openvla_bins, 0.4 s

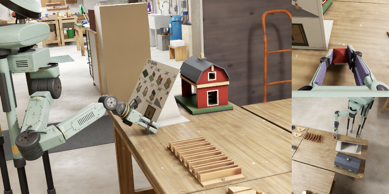R 28 133 1723, 78 45 45, 40 21 -89, 38. Base. Camera 614, -7 -96 -26

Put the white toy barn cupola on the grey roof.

128 108 124 128 128 128 1 128 128 128
